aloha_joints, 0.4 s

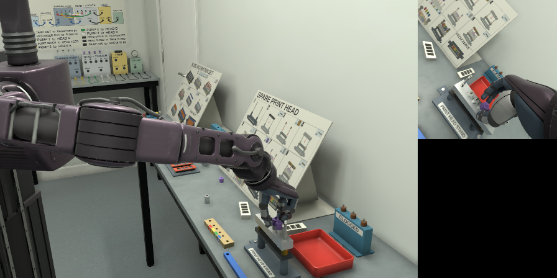R joints 95 26 -113 81 85 -35 19, 594 -25 115, -1 -2 -100, 75 67 -2, 23, tips 12 21 104, 21 55 106, 6 57 105, -8 36 48, -18 35 44. Torso joints 718. Base. Camera 603 -789 559, -18 93 -33, 98 18 -3
[1.655, 0.454, -1.977, 1.421, 1.486, -0.616, 0.334, 0.28, 0.012, 0.021, 0.104, 0.021, 0.055, 0.106, 0.006, 0.057, 0.105, -0.008, 0.036, 0.048, -0.018, 0.035, 0.044, 0.718, 0.000, 0.000, 0.000]

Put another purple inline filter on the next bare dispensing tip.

[1.655, 0.454, -1.976, 1.421, 1.487, -0.616, 0.335, 0.34, 0.012, 0.019, 0.104, 0.020, 0.059, 0.106, 0.006, 0.060, 0.105, -0.008, 0.034, 0.054, -0.018, 0.032, 0.049, 0.718, 0.000, 0.000, 0.000]
